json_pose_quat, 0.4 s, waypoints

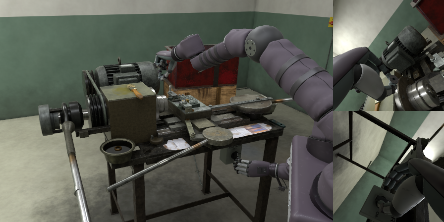R 365 -424 681, 69 -69 -21, 71 71 0, 40, tips 15 15 139, 21 69 141, 4 69 140, -12 70 136, -27 73 121. L 745 -331 1099, 44 -6 -90, -72 57 -39, 0, tips 15 -31 139, 15 -52 140, 7 -37 66, -9 -37 57, -23 -35 52. Camera 247 808 1439, 35 -86 -38, -92 -38 0
{"right": {"position": [0.365, -0.424, 0.681], "rotation": [0.582, 0.297, 0.718, -0.242], "gripper": 0.040, "thumb": [0.015, 0.015, 0.139], "index": [0.021, 0.069, 0.141], "middle": [0.004, 0.069, 0.140], "ring": [-0.012, 0.070, 0.136], "little": [-0.027, 0.073, 0.121]}, "left": {"position": [0.745, -0.331, 1.099], "rotation": [0.187, -0.443, 0.867, -0.130], "gripper": 0.000, "thumb": [0.015, -0.031, 0.139], "index": [0.015, -0.052, 0.140], "middle": [0.007, -0.037, 0.066], "ring": [-0.009, -0.037, 0.057], "little": [-0.023, -0.035, 0.052]}}

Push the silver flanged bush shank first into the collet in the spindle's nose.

{"right": {"thumb": [0.015, 0.015, 0.140], "index": [0.021, 0.070, 0.141]}, "left": {"position": [0.717, -0.379, 1.063], "rotation": [0.275, -0.314, 0.907, -0.055], "thumb": [0.016, -0.040, 0.137], "index": [0.016, -0.043, 0.136], "middle": [0.007, -0.036, 0.066]}}
